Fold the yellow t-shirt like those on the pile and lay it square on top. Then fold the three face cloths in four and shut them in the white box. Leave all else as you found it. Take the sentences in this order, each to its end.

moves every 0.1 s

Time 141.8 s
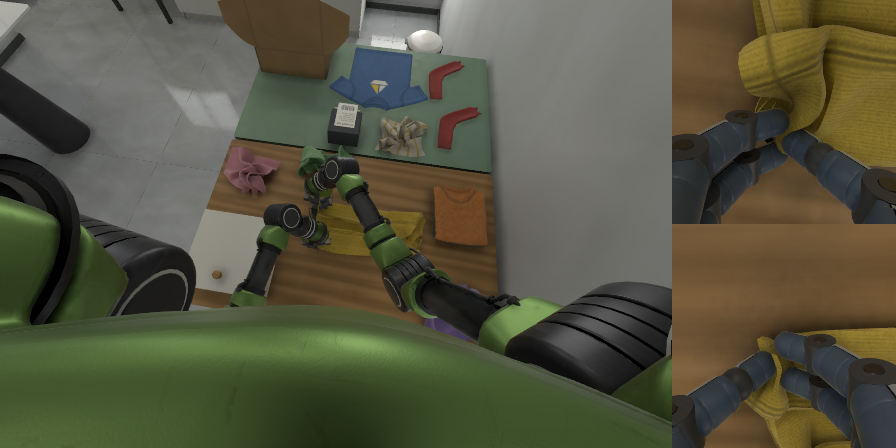C569 R486711352500600499599500490000t500487645i512503647m488504646e541647273 L484711316500600504599500489000t500507645i512495645m488496647e438650233

R515470497497502500500 L513470496502502500500
R517468497497502500500 L516468496502503500500
R519469498496502500500 L517469496502503500500
R520471498496501500500 L518472497502503500500
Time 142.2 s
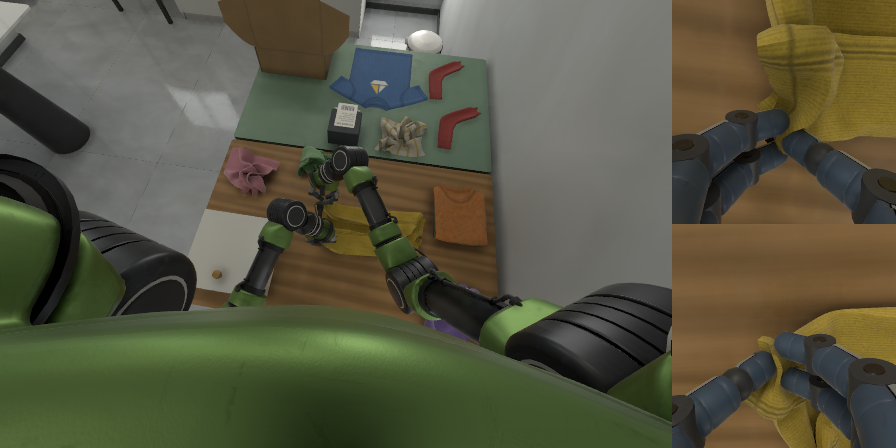C569 R494705350499600496599500488000t500487645i512503647m488504646e546653271 L492705314501600507599500486000t500507645i512495645m488496647e440655233

R522473497496502500500 L519474496502503500500
R523476497497502501500 L521476496502503499500
R524478496 L522478496
R526480496499501501500 L524480496
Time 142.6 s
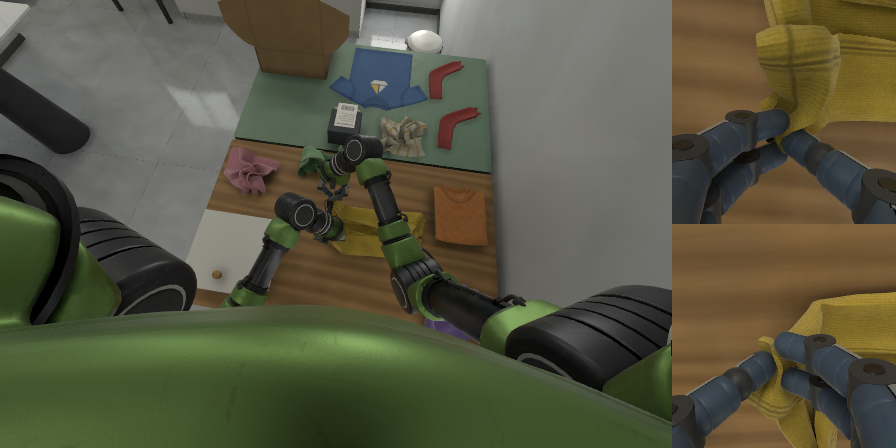C569 R499692350498600492599501485000t500487645i512503647m488504646e545648271 L495692314501600509598500483000t500507645i512495645m488496647e435651238

R527481496499500501500 L525481497500501498500
R530482496499500502500 L528482496500500497500
R532483496500500502500 L529483497500500497500
R534485495500500502500 L531485496500500497500
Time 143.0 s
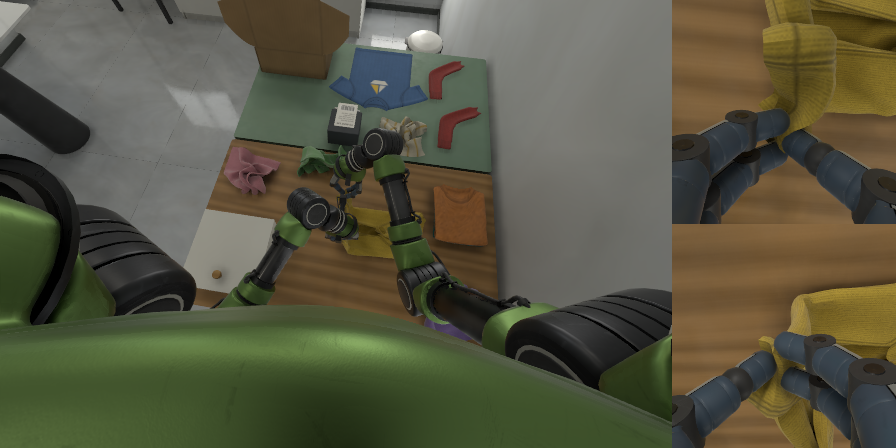C569 R511684348496600491599503485000t500487645i512503647m488504646e550648268 L507684311504600509598498482000t500507645i512495645m488496647e438651242

R534487495500500502500 L532486496500500497500
R534489495500500502500 L532489496499500497500
R534492495 L532492496499500497500
R534496495501500502500 L531496496499500497500
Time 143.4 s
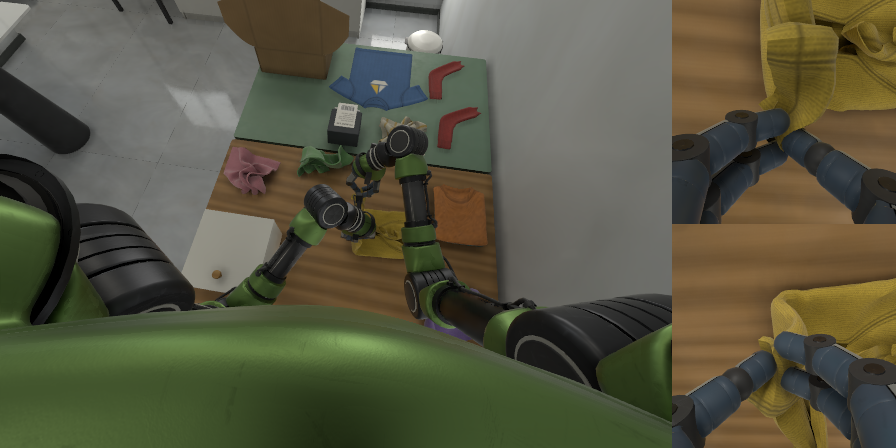C569 R523680346493599492599505485000t500487645i512503647m488504646e554649266 L518680310507599508598495482000t500507645i512495645m488496647e441652249

R534499495501500502500 L531499496499500496500
R535502495502500502500 L531502497498500495500
R535505495502500502500 L532505496497500495500
R536508494502500503500 L532508496497500495500
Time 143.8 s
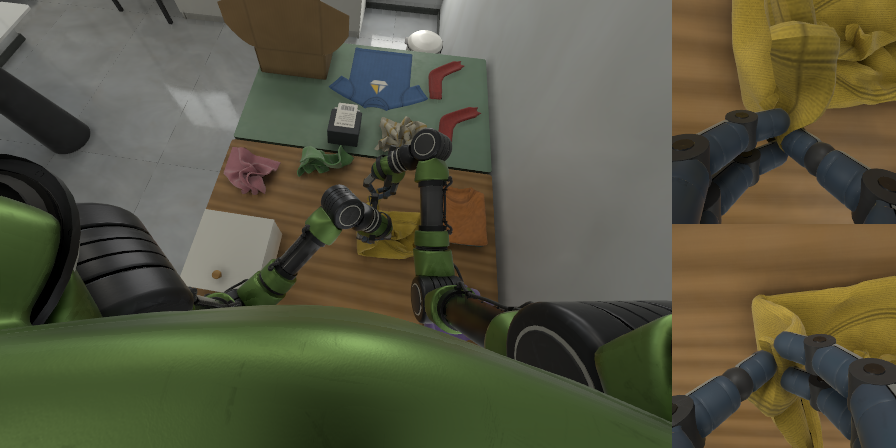C569 R535681345490599494598509485000t500487645i512503647m488504646e557650262 L529681309511599506598490482000t500507645i512495645m488496647e445653253

R535510495502500503500 L532510496498500495500
R534512495502500503500 L531512496498500495500
R532513495502500502500 L530513496498500495500
R530514495 L527514497498500496500
